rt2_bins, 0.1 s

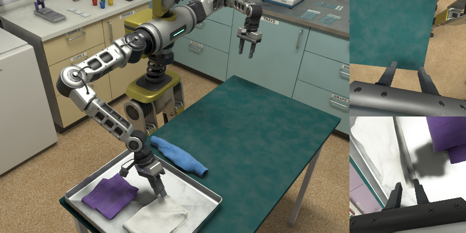R 383 -490 43, 49 -4 -87, -85 21 -49, 28. L 281 340 203, -1 -10 -99, -98 19 -1, 51. Base. Camera 881 -1111 1003, -45 64 -62, 81 58 1

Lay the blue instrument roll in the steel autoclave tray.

0 126 128 133 128 128 128 189 128 128 128 128 128 128 137 128 128 128
